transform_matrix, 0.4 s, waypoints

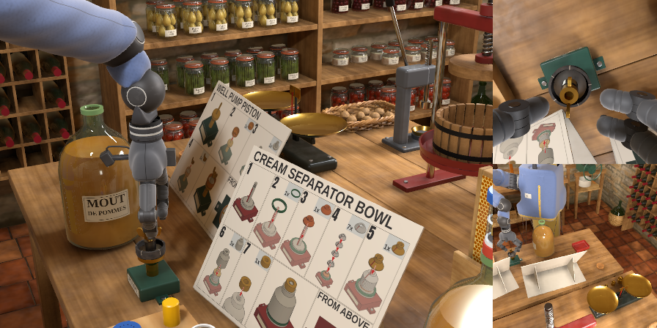R 706 9 133, 0 0 -100, -21 98 0, 50, tips 0 -38 164, 15 34 162, -15 34 162. Base. Camera 1079 -1099 729, -16 91 -38, 99 16 -2
matrix: -0.978 -0.209 -0.003 0.706 -0.209 0.978 0.002 0.009 0.003 0.003 -1.000 0.133; gripper: 0.050; thumb: 0.000 -0.038 0.164; index: 0.015 0.034 0.162; middle: -0.015 0.034 0.162
base: 0.000 0.000 0.000

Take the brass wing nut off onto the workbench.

matrix: -0.983 -0.183 -0.005 0.700 -0.183 0.983 -0.003 -0.002 0.005 -0.002 -1.000 0.121; gripper: 0.033; thumb: 0.000 -0.029 0.158; index: 0.015 0.024 0.160; middle: -0.015 0.024 0.160
